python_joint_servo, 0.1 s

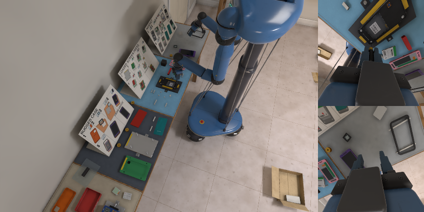R joints 20 -15 122 0 -86 -1, 399 -331 144, 34 -13 -93, -33 -95 1, 50. L joints -11 -10 112 0 -102 50, 367 158 96, 0 0 -100, 62 -79 0, 16. Torso joints 791. Base. Camera 33 1256 1518, 22 -47 -85, -93 -37 -4
right.servo_j([0.345, -0.256, 2.124, -0.004, -1.496, -0.015])
right.gripper.move(0.050)
left.servo_j([-0.199, -0.171, 1.947, -0.001, -1.779, 0.867])
left.gripper.move(0.016)
torso.move(0.791)
base.move(0.000, 0.000, 0.000)

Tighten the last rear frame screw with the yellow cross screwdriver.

left.servo_j([-0.200, -0.169, 1.945, 0.001, -1.780, 1.374])
left.gripper.move(0.000)
